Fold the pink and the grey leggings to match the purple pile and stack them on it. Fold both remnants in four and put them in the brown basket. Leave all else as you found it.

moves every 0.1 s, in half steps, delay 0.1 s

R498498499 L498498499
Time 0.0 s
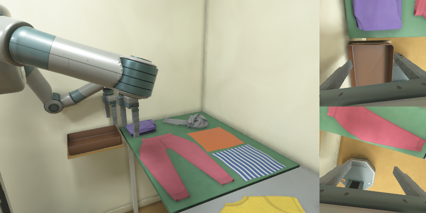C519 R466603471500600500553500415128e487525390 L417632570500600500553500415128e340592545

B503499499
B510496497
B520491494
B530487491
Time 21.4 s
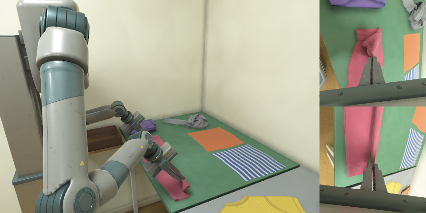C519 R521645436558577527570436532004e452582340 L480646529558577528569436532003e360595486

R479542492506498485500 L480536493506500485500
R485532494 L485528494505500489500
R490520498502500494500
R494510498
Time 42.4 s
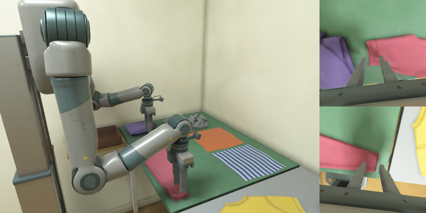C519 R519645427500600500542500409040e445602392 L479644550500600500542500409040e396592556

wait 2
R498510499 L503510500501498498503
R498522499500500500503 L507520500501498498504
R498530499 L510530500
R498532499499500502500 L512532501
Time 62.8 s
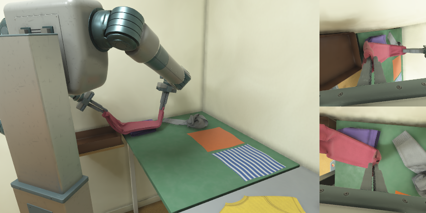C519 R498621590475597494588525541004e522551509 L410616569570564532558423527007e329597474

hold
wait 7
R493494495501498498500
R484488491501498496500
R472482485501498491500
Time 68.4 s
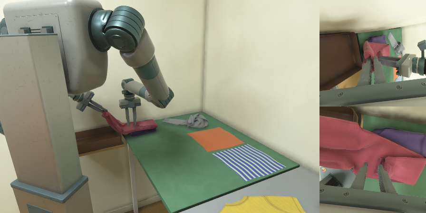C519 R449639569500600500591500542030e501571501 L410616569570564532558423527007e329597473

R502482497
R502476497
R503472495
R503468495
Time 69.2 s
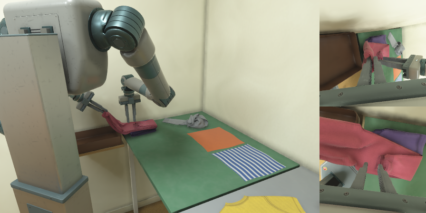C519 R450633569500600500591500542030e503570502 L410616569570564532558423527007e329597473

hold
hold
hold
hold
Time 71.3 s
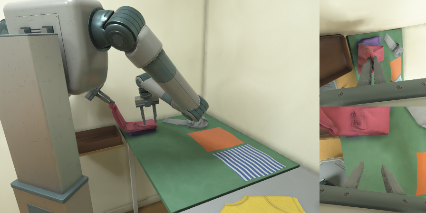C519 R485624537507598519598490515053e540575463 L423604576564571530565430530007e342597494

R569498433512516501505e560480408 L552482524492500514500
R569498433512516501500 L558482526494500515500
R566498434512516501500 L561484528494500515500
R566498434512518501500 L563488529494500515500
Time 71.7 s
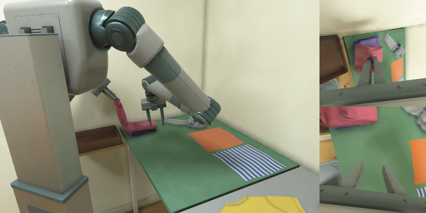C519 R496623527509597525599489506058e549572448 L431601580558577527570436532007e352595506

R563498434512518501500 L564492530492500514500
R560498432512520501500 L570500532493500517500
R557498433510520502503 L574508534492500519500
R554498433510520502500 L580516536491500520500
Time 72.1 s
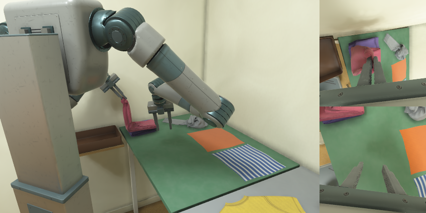C519 R506623517511595530599490495060e556567432 L442601585551582524575443535007e363592517

R552498436510520502500 L581522537489500522500
R546498442510520502500 L578530535491500523500
R541498448509518504500 L575534533491500523500
R534498455508516503500 L569540531491500523500
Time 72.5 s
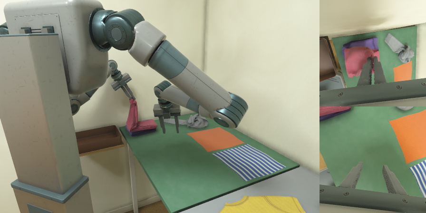C519 R514623507513593534598493484061e561560418 L455605591541589519581455538007e377585526

R530496460508514503500 L563546529491500520500
R525496468506512502500 L555552526491500520500
R520496475506510502500 L548554522492500519500
R514498483 L537548516494500515500
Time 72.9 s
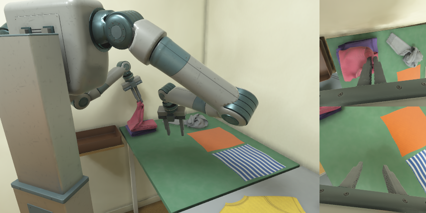C519 R519623501514592536597495476061e564554411 L465613596530594513586467540007e389579532

R509498487503506502500 L528538512496500512500
L516524509
hold
L500502500
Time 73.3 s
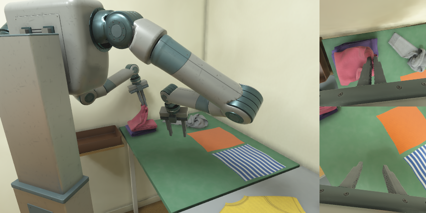C519 R521623499514592538596497473061e565552408 L470619598524597511588474540007e394575534

hold
hold
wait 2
R496500499 L496498499
hold
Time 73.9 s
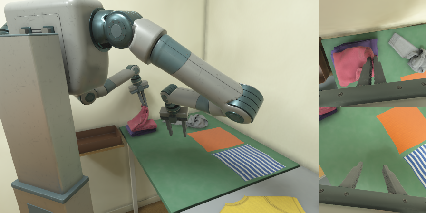C519 R521623499514592538596497473061e565552408 L470619598524597511588474540007e394575534

hold
hold
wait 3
L502502501499500502500
L505508503498500503500
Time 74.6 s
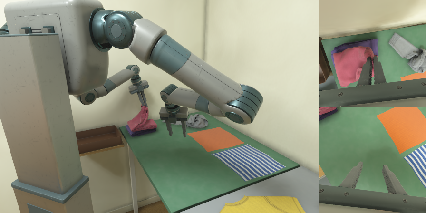C519 R521623499514592538596497473061e565552408 L470619598524597511588474540007e394575534

L511518505497500505500
L515526506498500506500
L517532507497500508500
L519532508497500508500
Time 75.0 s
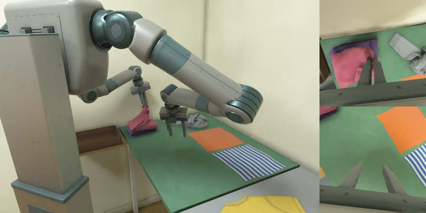C519 R521623499514592538596497473061e565552408 L472623600521597509589477541007e398573535

L519532508497500508500
L515534506497500508500
L515536506498500506500
L515536506498500506500
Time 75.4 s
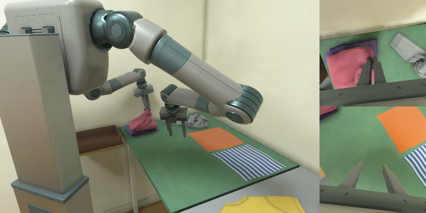C519 R521623499514592538596497473061e565552408 L475629601516598507589482541007e403569537

L513534506
L511530505
L508524503499500502500
L505520503
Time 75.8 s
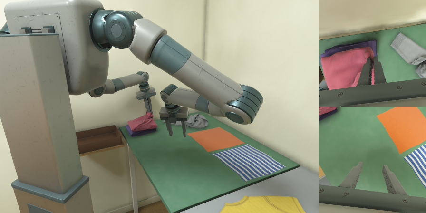C519 R521623499514592538596497473061e565552408 L478634602514599507590484541007e407566538

L502510501
L500504500
hold
hold
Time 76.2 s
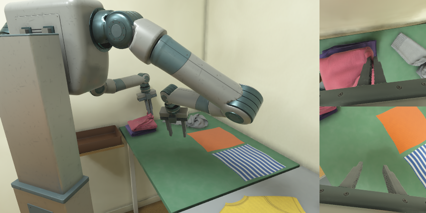C519 R521623499514592538596497473061e565552408 L478636602514599506590485541007e408565538

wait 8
L498504499
L498508499501500498500
L500514497
L500514497502500497514
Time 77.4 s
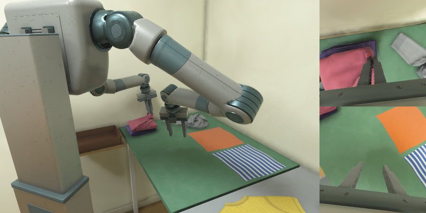C519 R521623499514592538596497473061e565552408 L479637602514599506590484541007e408565538

L504510498503500495500
L512502501503500492509
L518498503504500491500
L522496503504500491500
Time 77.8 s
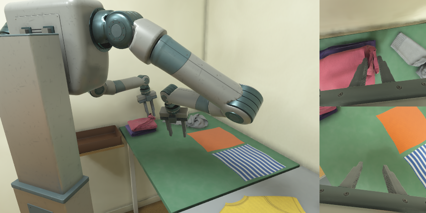C519 R521623499514592538596497473061e565552408 L480639603518598508589481541030e408566537

L522498503504500491500
L522500503504500491500
L521500505504498491500
L523502506504498491500
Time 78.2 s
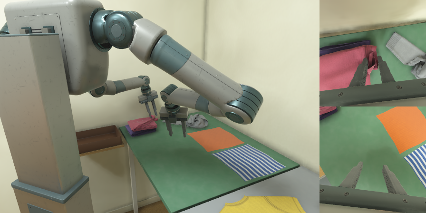C519 R521623499514592538596497473061e565552408 L484639603522597510588476541030e409566536

L524500507504500491500
L524500507506500492500
L524502507506500492500
L524502507506500492500
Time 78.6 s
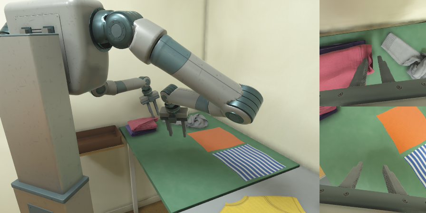C519 R521623499514592538596497473061e565552408 L488640605526596513587471540030e411565536

L521500508503500492500
L518498505503500492500
L513496502503500492500
L510494500503500492500
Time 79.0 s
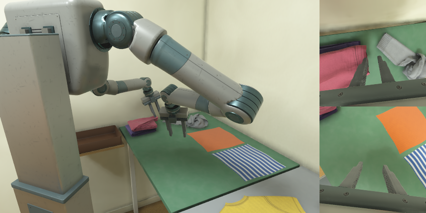C519 R521623499514592538596497473061e565552408 L492640606530594514586467540030e412564536

L506490499503500492500
L504484498503500492500
L504480498
L502476497503500495500
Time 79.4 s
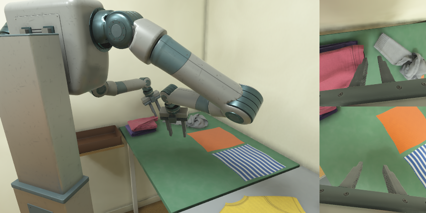C519 R521623499514592538596497473061e565552408 L493638606534593516584463539030e411566535

L502472497503500495500
L501468496502500494500
L501466496502500494500
L501466496502500494500
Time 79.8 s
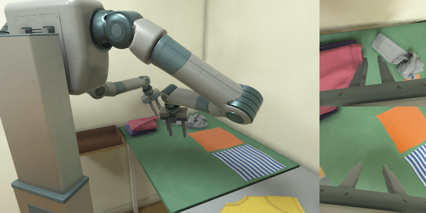C519 R521623499514592538596497473061e565552408 L494634606536592517583460539030e409568534

L501472496
L500478497502500497500
L500484497
L498490499
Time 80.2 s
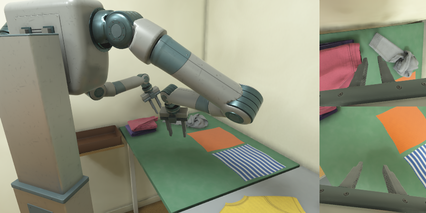C519 R521623499514592538596497473061e565552408 L494630605538591518582458538030e408569533

hold
hold
R502494518500502500500 L493488493503502500503
R507492542500504500500 L490476483506506499504
R514488574500508500500e494528561 L482462470510510500500e468530487
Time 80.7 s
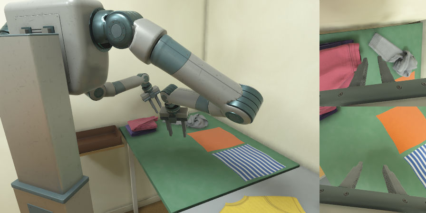C519 R521623500514592538596497473061e564553410 L494629605538591518582458537030e407571532

R520486600499512502500 L475452458514514500506
R523488617499512502500 L469446447516518501500
R526488623500514503500 L465446439518518503500
R528490624500514503500 L464448433518518503500
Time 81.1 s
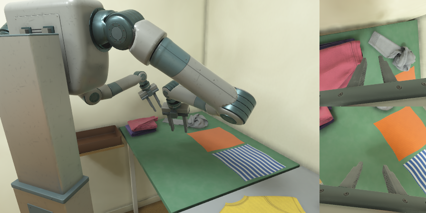C519 R525622516515592536594497467061e562559423 L490622599539589522585455528036e399578528

R528492624500514503500 L459454430518518503504
R528494624499514504500 L458460424518520503500
R528496624498514503500 L455466422518520503505
R528496624498514503500 L451470417520522507500e437536471
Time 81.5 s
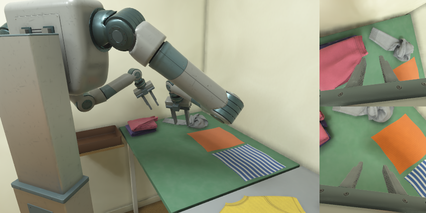C519 R529621535516593534592499460061e558564439 L485615588541587527588455515046e390585522

R528500624498514503500 L447474412524524512504
R529504626498514503500e467506614 L445478405527528514500
R529508626498514503500 L442480398527528517505
R530512624498514503500 L437482392527530517500
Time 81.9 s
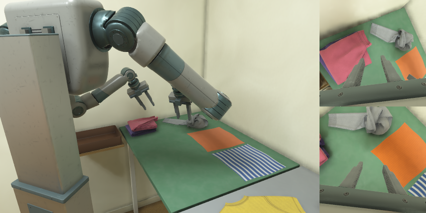C519 R534622555516594531588501453061e552566457 L477611575540586533591459497055e380590517

R530514621498514503500 L433484387526528516504
R527516614498514503500 L433488387526528516500e426520466
R524516605498512503500 L435490394522524513500e430516468
R521516585499510502500 L444494409519520511500e442512474
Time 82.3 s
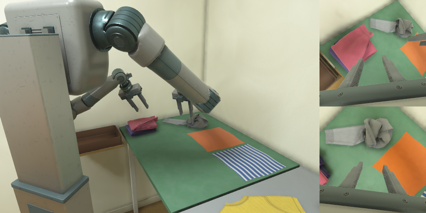C519 R539625574516595528585502447061e545565474 L467609558538583540592468478058e368594511

R516514565499508502500 L456496427516516509500e456510479
R511508540 L472498453
hold
hold
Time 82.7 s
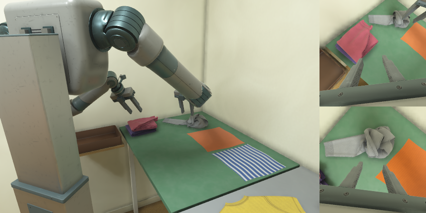C519 R542627584516595526582502443061e541563482 L461608547538582544591475468058e362596508

R499498502
hold
hold
R494506501502506497497
R493516503505512496500
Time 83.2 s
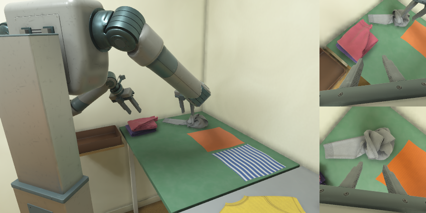C519 R542627585516595527582502443061e541563482 L461609546538582544591475468058e362596508

R490532508507520493500
R489542512510528490495
R488550514509532487500
R485554514510534485500
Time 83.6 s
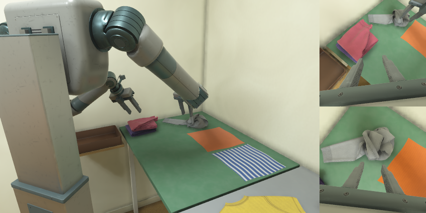C519 R541632587522593528575501434053e535567484 L461609546538582544591475468058e362596508

R486550512510534485500
R486546512509530487497
R490536510508526489500
R493528507506520492500
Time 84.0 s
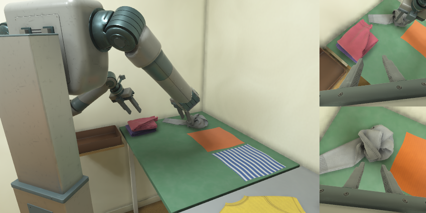C519 R539641589534590527563500422050e527571487 L461609546538582544591475468058e362596508

R495516504505512493500
hold
R498502499
hold
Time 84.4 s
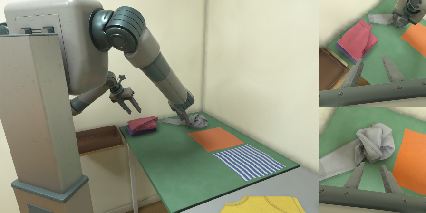C519 R538644590539588527557500418050e524572488 L461609546538582544591475468058e362596508

hold
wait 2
R500500500499502502500
R503504502499504504500
R505506503499504504497
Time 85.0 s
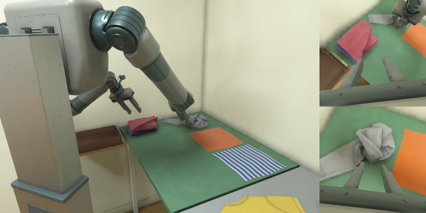C519 R539644590539588526557500418050e523572488 L461609546538582544591475468058e362596508

R507510505497504505500
R505510503497504505500
R504510505497504505500
R504510505497506505500
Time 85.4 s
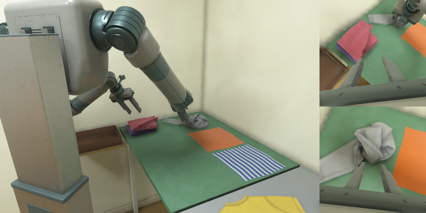C519 R540646591537590524555500416047e522571491 L461609546538582544591475468058e362596508

R505508503
R505510503498506503500
R504510501498504506500
R503512502498504506500
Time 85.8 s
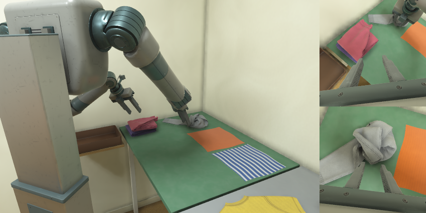C519 R541648592535591522552500415047e520569494 L461609546538582544591475468058e362596508

R503510502498504506500
R505512503497506505500
R506510502497504505500
R504512501
